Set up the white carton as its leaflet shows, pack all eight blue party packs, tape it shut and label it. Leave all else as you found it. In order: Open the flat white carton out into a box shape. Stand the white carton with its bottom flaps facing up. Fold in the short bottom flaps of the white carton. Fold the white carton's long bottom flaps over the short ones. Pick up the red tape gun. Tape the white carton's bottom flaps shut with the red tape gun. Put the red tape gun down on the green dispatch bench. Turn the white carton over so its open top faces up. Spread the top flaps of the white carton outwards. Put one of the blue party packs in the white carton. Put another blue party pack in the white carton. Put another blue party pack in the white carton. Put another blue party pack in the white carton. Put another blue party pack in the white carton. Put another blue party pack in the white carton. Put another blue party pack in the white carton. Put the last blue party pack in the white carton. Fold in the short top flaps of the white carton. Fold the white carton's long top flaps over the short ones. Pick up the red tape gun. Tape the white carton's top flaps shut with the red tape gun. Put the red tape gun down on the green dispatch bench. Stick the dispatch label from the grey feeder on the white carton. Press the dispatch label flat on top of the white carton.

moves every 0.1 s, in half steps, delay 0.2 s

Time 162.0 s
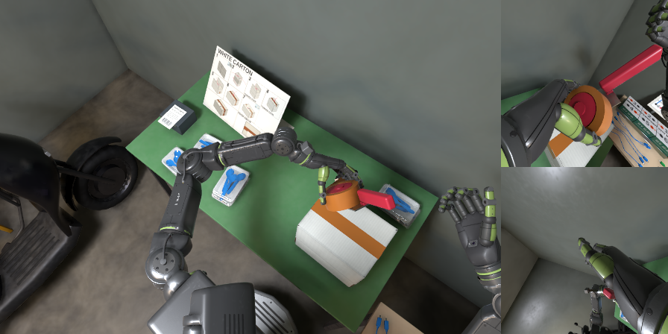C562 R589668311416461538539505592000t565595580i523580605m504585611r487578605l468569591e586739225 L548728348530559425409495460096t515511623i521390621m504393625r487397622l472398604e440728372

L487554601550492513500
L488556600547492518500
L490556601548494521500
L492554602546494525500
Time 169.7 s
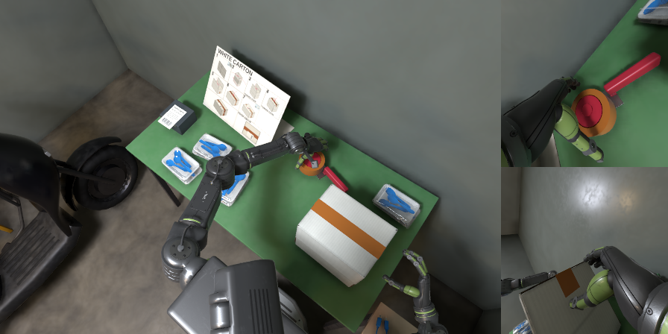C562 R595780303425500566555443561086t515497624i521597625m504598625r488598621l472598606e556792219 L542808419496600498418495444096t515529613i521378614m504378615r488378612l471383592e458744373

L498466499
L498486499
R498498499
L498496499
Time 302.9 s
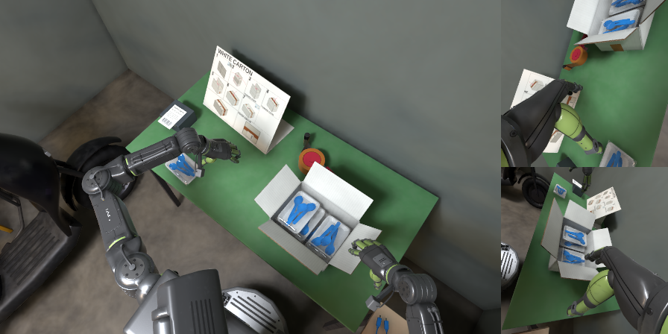C562 R566761300500600500455500589096t515485622i521605624m504609624r487609620l472607600e578721205 L450773399480597512405484475096t515520618i521388621m504386621r487385617l472388597e371727358

L404552550501466494500
L404552550501466494500
L405552548503464495500
L405550548502464497500
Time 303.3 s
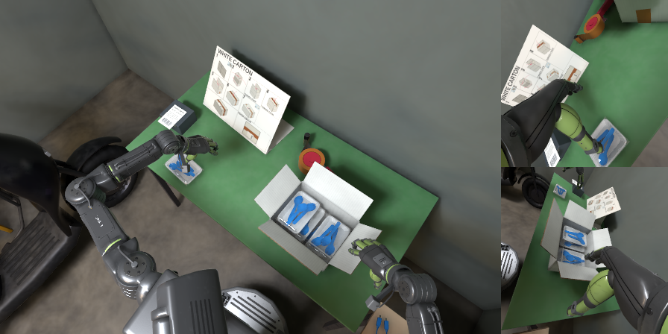C562 R566760300500600500455500589096t515485622i521605624m504609624r487609620l472607600e578721205 L430784410483598507414488451096t515520618i521388621m504386621r487385617l472388597e359728350

L408548546502468497500
L418542540501472494500
L438532531502478497500
L458520520501484498500
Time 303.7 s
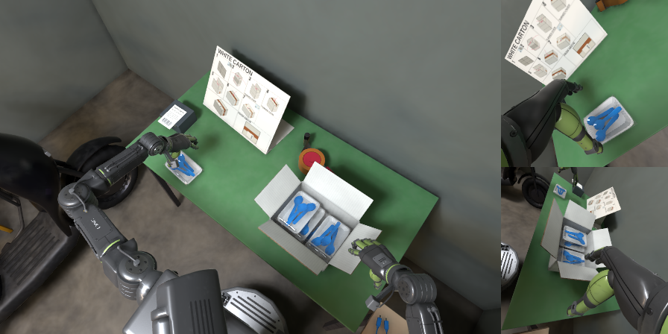C562 R566760300500600500455500589096t515485622i521605624m504609624r487609620l472607600e578721205 L410795421485599503428491431096t515520618i521388621m504386621r487385617l472388597e354728346

L481510509
L495500501
L501496498502498501500
hold
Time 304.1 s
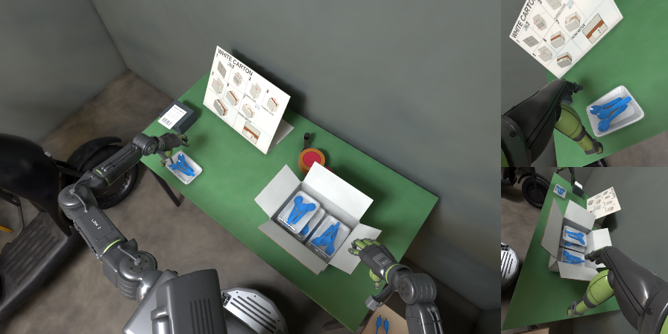C562 R566760300500600500455500589096t515485622i521605624m504609624r487609620l472607600e578721205 L402800425486599502435493424096t515520618i521388621m504386621r487385617l472388597e354729345

L499498497500500500500
L499498497
hold
hold
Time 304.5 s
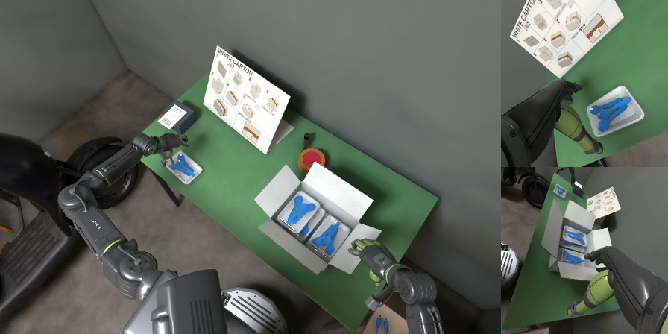C562 R566760300500600500455500589096t515485622i521605624m504609624r487609620l472607600e578721205 L402800425486599502436493424096t515520618i521388621m504386621r487385617l472388597e354729345

hold
L502496497
L505496496
hold
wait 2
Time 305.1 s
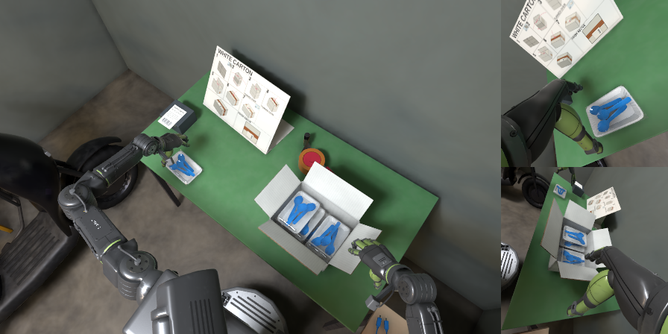C562 R566760300500600500455500589096t515485622i521605624m504609624r487609620l472607600e578721205 L403800425486599502436493424096t515520618i521388621m504386621r487385617l472388597e354729345

L506522494500504500500
L511548490500508500500
L510566487500508500500e515514511
L508570491500506500500e518516513
